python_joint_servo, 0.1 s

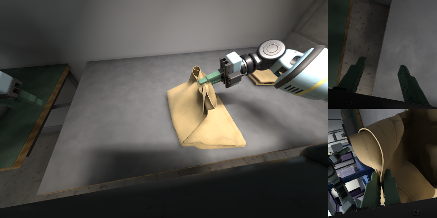R joints 97 63 -67 100 139 -61 20, 507 -201 950, 0 90 -43, 0 -43 -90, 8. L joints 148 72 -108 115 90 -83 42, 493 379 958, 26 1 -97, 0 -100 -1, 55. Torso joints 354. Base. Head -9 54. Camera 204 -11 1244, 58 -9 -81, -15 -99 0
right.servo_j([1.695, 1.108, -1.167, 1.748, 2.420, -1.067, 0.346])
right.gripper.move(0.008)
left.servo_j([2.583, 1.262, -1.892, 2.012, 1.576, -1.444, 0.738])
left.gripper.move(0.055)
torso.move(0.354)
base.move(0.000, 0.000, 0.000)
head.move(-0.151, 0.949)

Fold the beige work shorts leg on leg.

right.servo_j([1.600, 1.122, -1.129, 1.700, 2.521, -1.078, 0.207])
right.gripper.move(0.007)
head.move(-0.150, 0.950)
